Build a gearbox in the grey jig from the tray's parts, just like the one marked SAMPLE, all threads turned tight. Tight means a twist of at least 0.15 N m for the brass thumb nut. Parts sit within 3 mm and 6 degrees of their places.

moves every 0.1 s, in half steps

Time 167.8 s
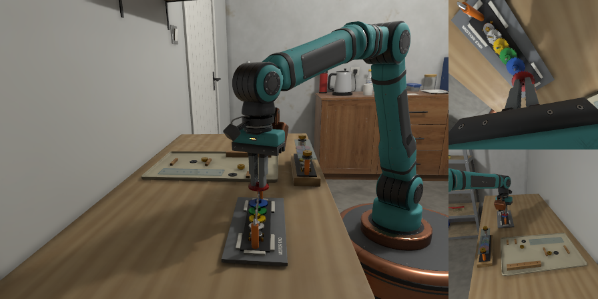C516 R516574414500600500415500553010

R504510502
R503512501
R501510502
R501510502
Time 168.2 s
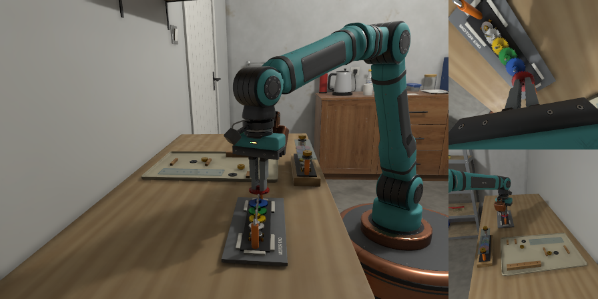C516 R517576414500600500415500553010

R501510502
R501512502
R501512502
R502510503
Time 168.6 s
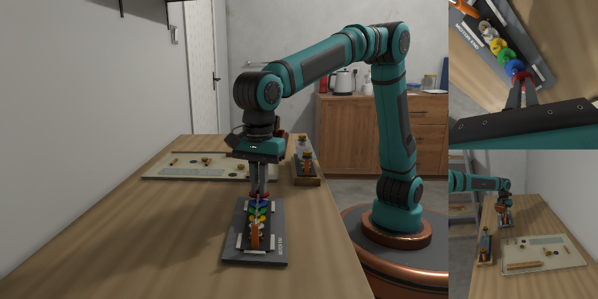C516 R516579414500600500415500553010

R502506503
hold
hold
hold
R501496502500500500510
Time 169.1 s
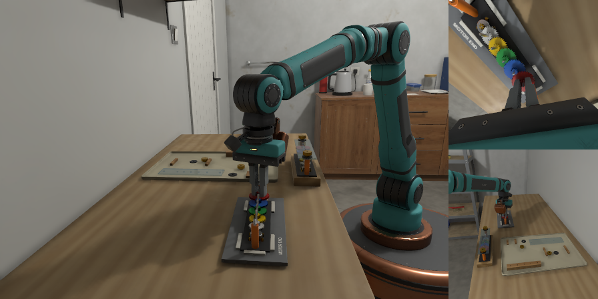C516 R516580414500600500415500553010

R501496502500500500508
R501494502
R501492502
R501478502
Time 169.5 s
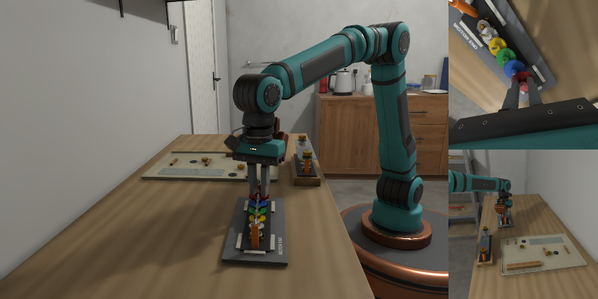C516 R516580414500600500415500553018

R498462508500496500500
R483454534500478500500
R464458564500456500500
R444472592500436500500
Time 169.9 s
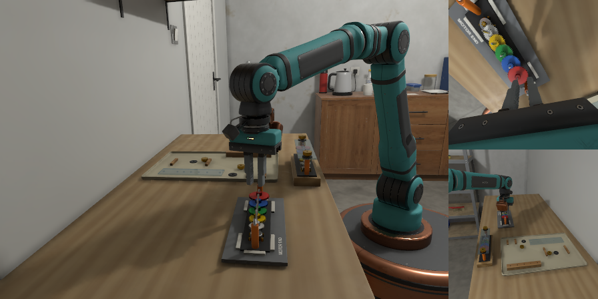C516 R514574418500600500410500543018

R436486606500426500500
R432494612500420500500
R430498613500420500500
R430498613500420502500
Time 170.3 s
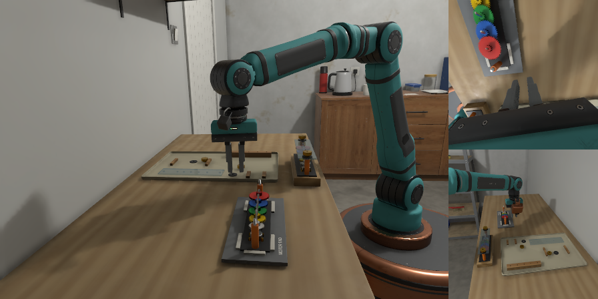C516 R502572436501600500400501499018

R429498613500420502500
R431498614500418502500
R430496615500418502500
R430496615499420502500
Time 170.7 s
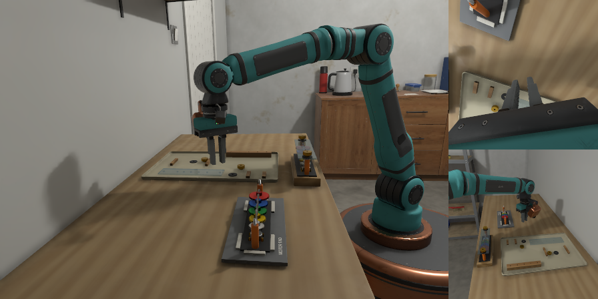C516 R490572456501600499412500453018

R430496614502420501500
R431498616502420501500
R430500615501418501500
R433498612501420501500
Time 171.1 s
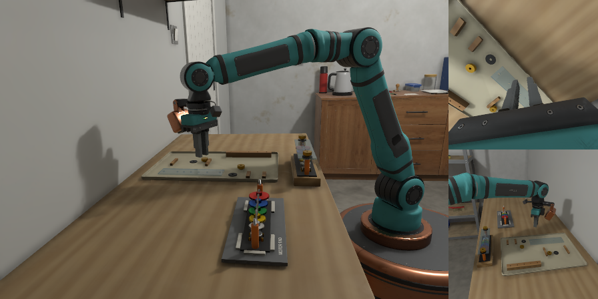C516 R478572475501600500443500418018

R436500605501426502500
R450508582500442500500
R466514556500460500500
R486512529
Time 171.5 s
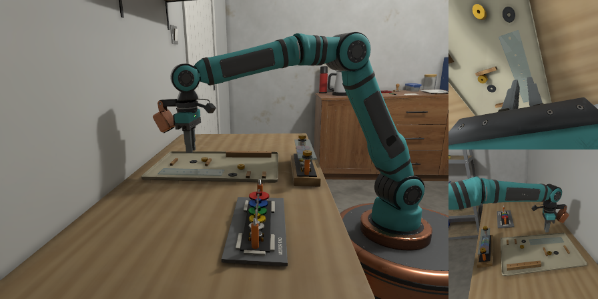C516 R468573490501600500478500403018

R494506512500492502500
hold
hold
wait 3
R504498497
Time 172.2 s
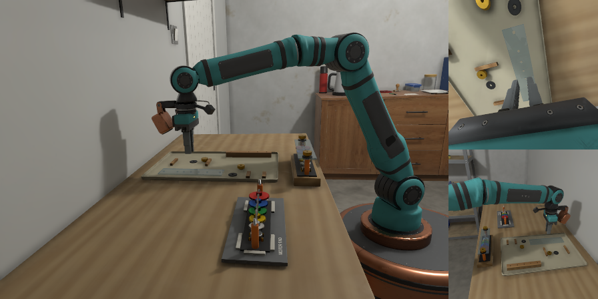C516 R467575491500600500481500402018

hold
hold
hold
hold
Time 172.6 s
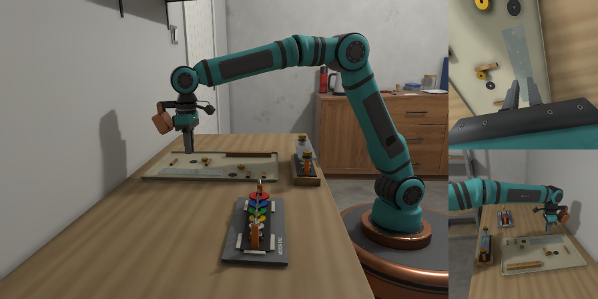C516 R468575491500600500481500402018

R502518502500500500540
R502540502500500500540
R502570502500500500533
R500582502
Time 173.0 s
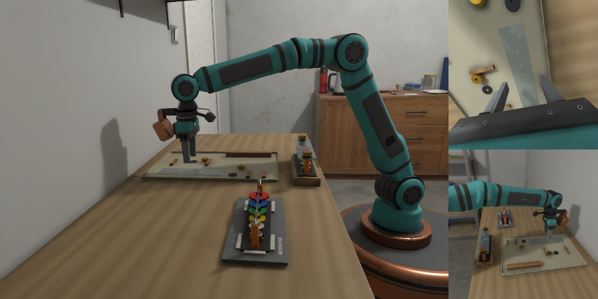C516 R468581491500600500481500402063

R502574502
R502554502
R502528500
hold
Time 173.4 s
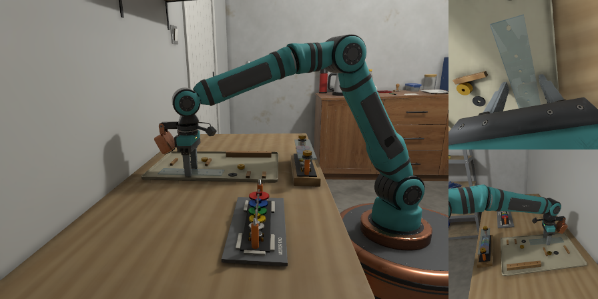C516 R468592491500600500481500402063

hold
hold
R502496502500500500460
R502496502500500500460
R502498502500500500460
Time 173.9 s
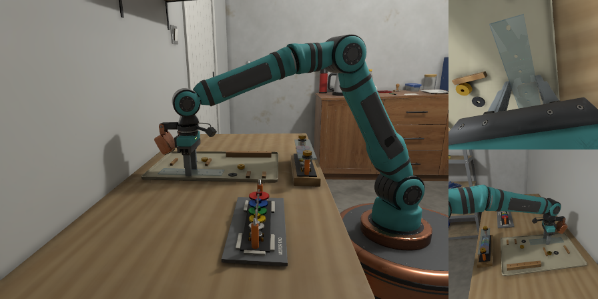C516 R468592491500600500481500402052

R502498500500500500490
R502494500500500500490
R502478500500500500490
R500456502
R500420502
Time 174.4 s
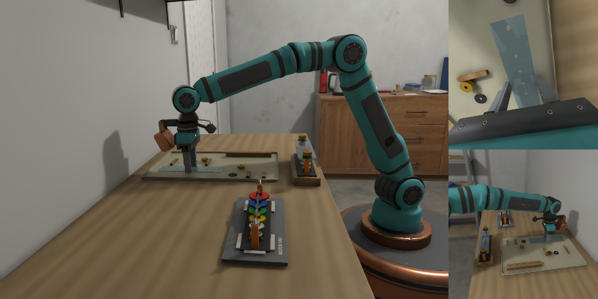C516 R468588491500600500481500402052

R506398497500496500500
R517398470500484500500
R533418441500470500500
R548452409500456500500
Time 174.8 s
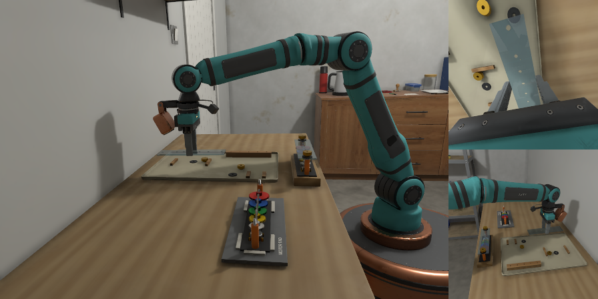C516 R471573485500600500492500400052

R556476393500446500500
R561490385498442500500
R562496382498440500500
R563498383498440500500
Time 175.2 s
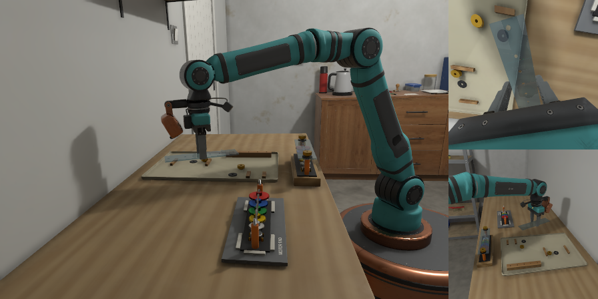C516 R481571466500600500526500403052

R562498383500440500500
R562496383500440500500
R561496385498440499500
R563498384498440499500
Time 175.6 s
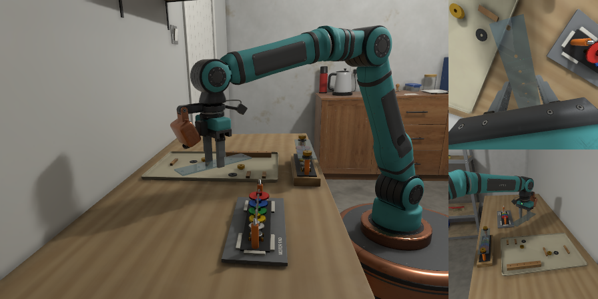C516 R491571445500600500558501419052

R562498385498442499500
R563498384498442499500
R561496385499442499500
R563496384499440499500
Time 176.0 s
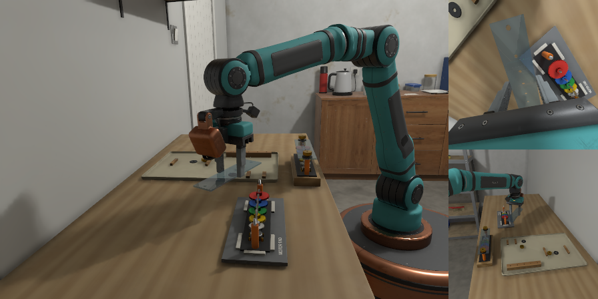C516 R501571425500600500583500444052

R562496383499440498500
R560496385499442498500
R557498394499446498500
R545506418498458501500
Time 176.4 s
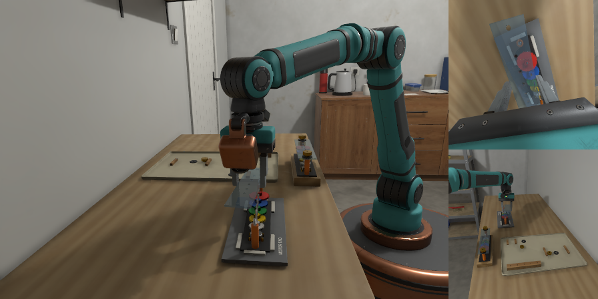C516 R510571408500600501596500471052

R531512445498470501500
R516510472
hold
hold
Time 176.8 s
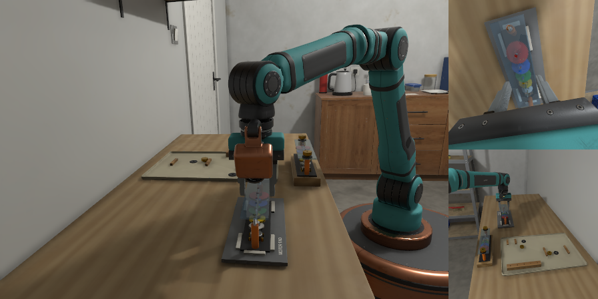C516 R514573400500600500599500484052

R502496502
R502496502500500500500
hold
R503500504
R503504504
R503508504
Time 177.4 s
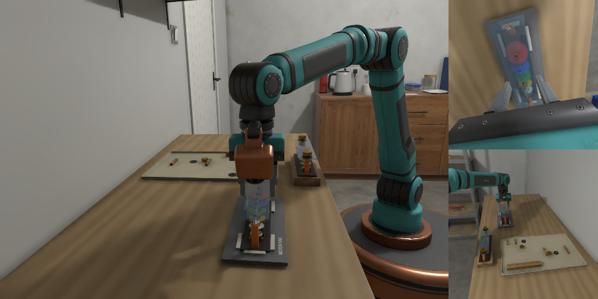C516 R514574400500600500599500484052

R500510502
R500510502
R502510502
R503510504
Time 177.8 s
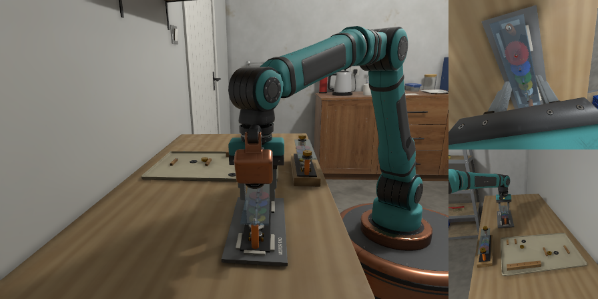C516 R514576400500600500599500484052

R503510504
hold
hold
hold
R502498500500500500510
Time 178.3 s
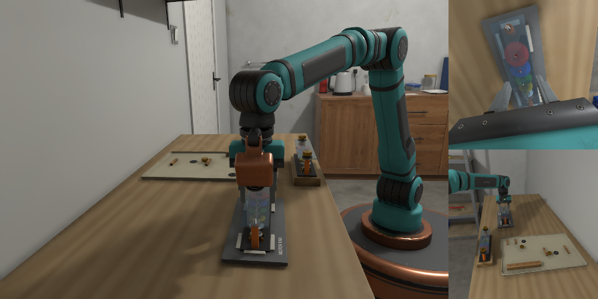C516 R514577401500600500599500484052

hold
hold
hold
R501488506
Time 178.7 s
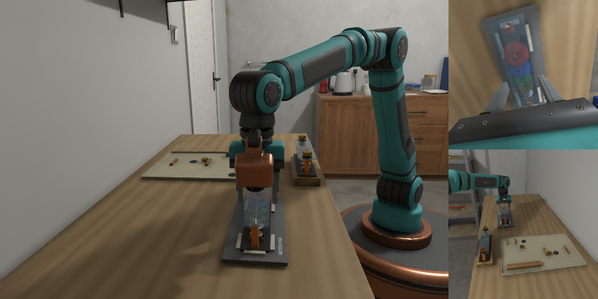C516 R514578400500600500599500484062

R499470508
R489460532500504500500
R476466565500510500500
R462480600500514500500
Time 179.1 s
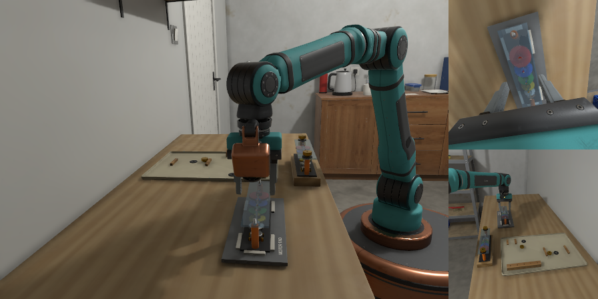C516 R513573404500600500598500482062

R454490618500518500500
R452496624500518500500
R453496626500518500500
R453496626501518502500
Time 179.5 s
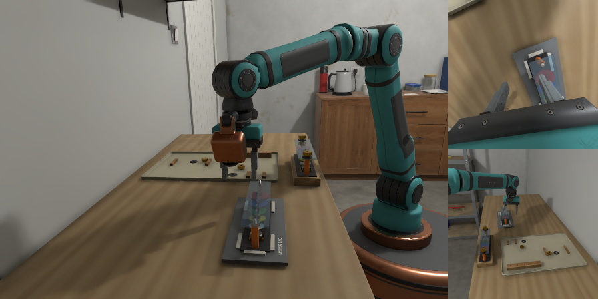C516 R504572425501600500596499472062

R454496626501518502500
R452498625501518502500
R453498625500518500500
R452496626500518500500
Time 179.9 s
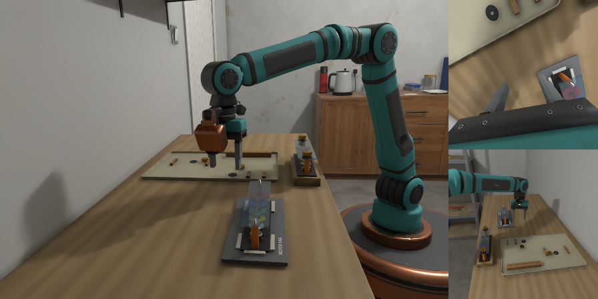C516 R496572446500600499592499462062

R453496626502518499500
R453496624503518501500
R453498625503518501500
R452498626501518502500
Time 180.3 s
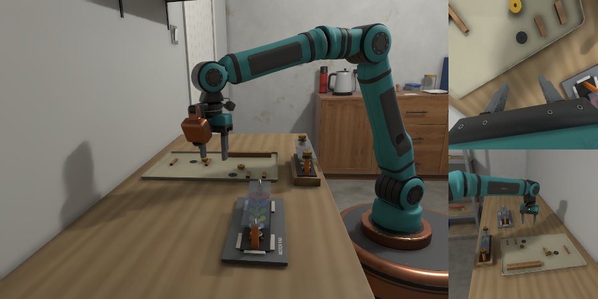C516 R488572467501600500588499452062

R453498626500518500500
R451496626500518500500
R452496624501518502500
R453496625501518502500
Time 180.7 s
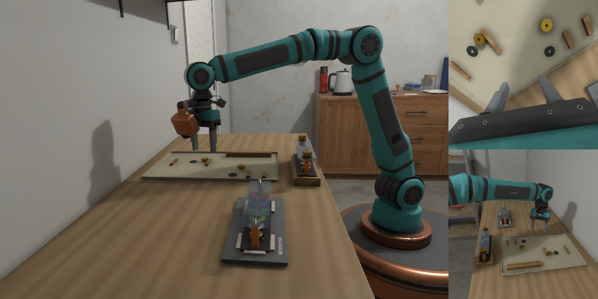C516 R479572488501600499582499443062

R452498624501518502500
R453498622500518500500
R454500620503518500500
R460502603503516500500
